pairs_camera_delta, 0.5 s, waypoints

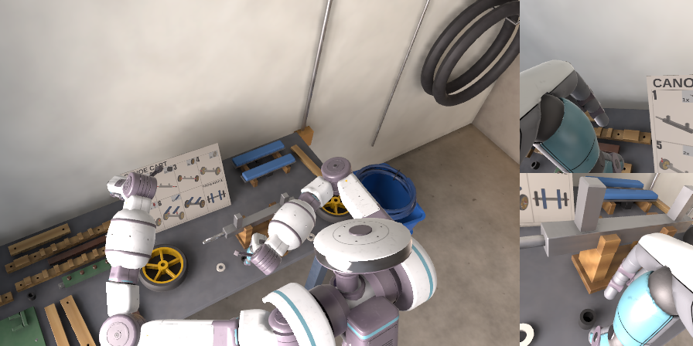R -41 325 1897, -33 54 78, 25 -74 62, 26, tips 22 26 153, 22 90 155, 9 54 93. L -479 92 1728, -4 51 86, 89 41 -20, 26, tips 22 -26 153, 22 -90 155, 8 -55 92. Base. Camera 1758, 8 -63 -77

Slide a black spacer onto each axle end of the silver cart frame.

R: position x=+0 y=+2 z=+4 rotation rx=-0.2 ry=-0.2 rz=-0.1 grip=-1 thumb thumb_x=+0 thumb_y=+0 thumb_z=+0 index index_x=+0 index_y=+0 index_z=+0 middle middle_x=+0 middle_y=+0 middle_z=+0 | L: position x=-143 y=+137 z=+2 rotation rx=+4.2 ry=-6.6 rz=-10.9 thumb thumb_x=+0 thumb_y=+0 thumb_z=+0 index index_x=+0 index_y=+0 index_z=+0 middle middle_x=+0 middle_y=+0 middle_z=+0 | base forward=+0 left=+0 turn_left=+0.0
